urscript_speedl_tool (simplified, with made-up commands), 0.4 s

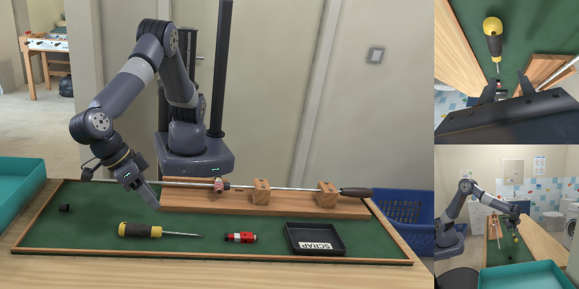R -117 458 655, 58 81 3, -31 18 93, 46. Base. Camera 1332, 3 42 91, 100 -8 0

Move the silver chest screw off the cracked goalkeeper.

speedl(in_tool([-0.234, 0.051, 0.061, -0.47, 0.58, -1.43]), a=5)
rq_move(147)
set_base([0.000, 0.000, 0.000])
